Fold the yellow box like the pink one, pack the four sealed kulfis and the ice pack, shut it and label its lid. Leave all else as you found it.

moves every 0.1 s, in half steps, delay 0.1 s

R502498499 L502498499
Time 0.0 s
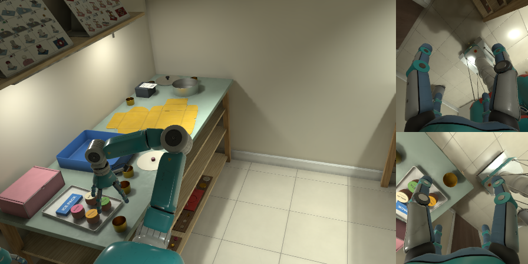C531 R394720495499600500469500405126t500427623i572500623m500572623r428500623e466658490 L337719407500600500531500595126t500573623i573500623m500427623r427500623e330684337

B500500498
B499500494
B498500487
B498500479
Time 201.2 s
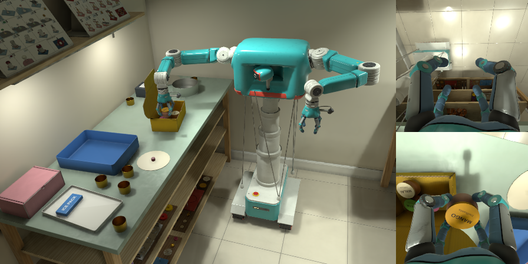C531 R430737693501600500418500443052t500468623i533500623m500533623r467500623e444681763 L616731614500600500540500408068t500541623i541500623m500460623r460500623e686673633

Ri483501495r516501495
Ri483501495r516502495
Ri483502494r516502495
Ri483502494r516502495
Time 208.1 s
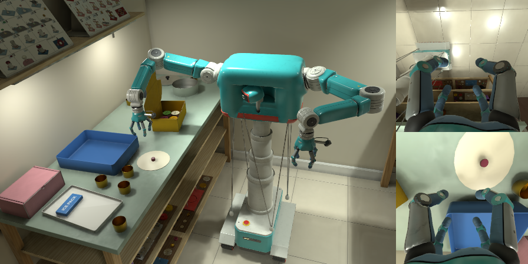C531 R400740647500600500411500454068t500459623i540500623m500540623r460500623e424661707 L592731548500600500540500408068t500541623i541500623m500460623r460500623e660673564

B574500501
B574500501
B573500501
B571500501
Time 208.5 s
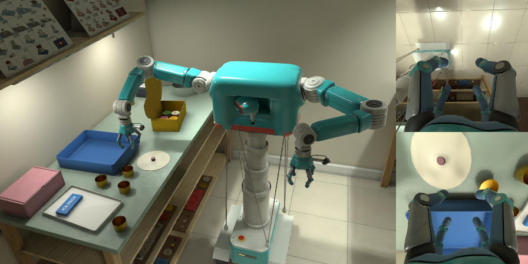C531 R387740613500600500411500454068t500459623i540500623m500540623r460500623e413661677 L579731514500600500540500408068t500541623i541500623m500460623r460500623e649673534

B569500501
B566500501
B563500501
B559500501
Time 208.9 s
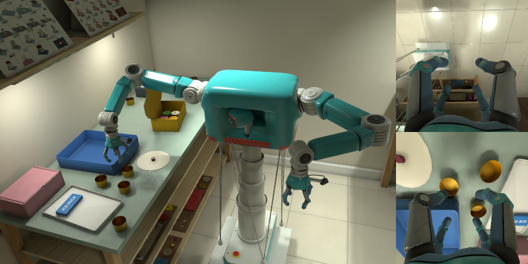C531 R377740585500600500411500454068t500459623i540500623m500540623r460500623e402662649 L569731486500600500540500408068t500541623i541500623m500460623r460500623e639673506

B555500501
B551501500
B546501500
B540501499
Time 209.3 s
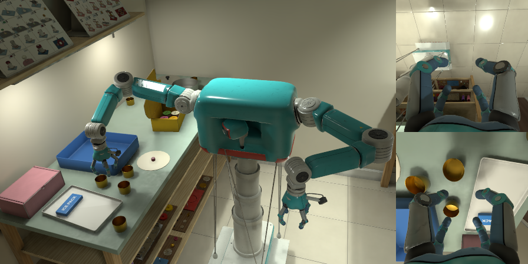C531 R369740562500600500411500454068t500459623i540500623m500540623r460500623e394661626 L561731464500600500540500408068t500541623i541500623m500460623r460500623e631673484

B534501498
B528501497
B522500497
B516500497
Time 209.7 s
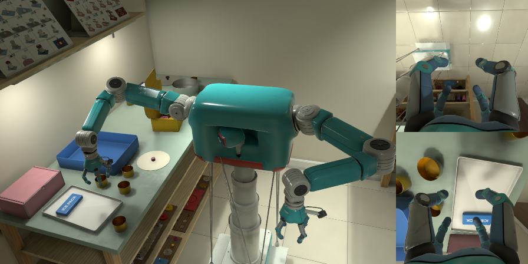C531 R364740548500600500411500454068t500459623i540500623m500540623r460500623e389661612 L556731450500600500540500409068t500541623i541500623m500460623r460500623e626673470

B510500498
hold
hold
hold
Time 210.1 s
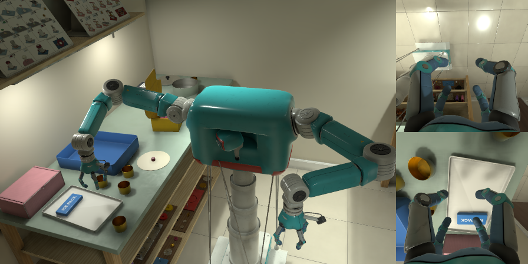C531 R362740544500600500411500454068t500459623i540500623m500540623r460500623e387661607 L554731445500600500540500408068t500541623i541500623m500460623r460500623e624673465

hold
hold
R469502501
R435506502
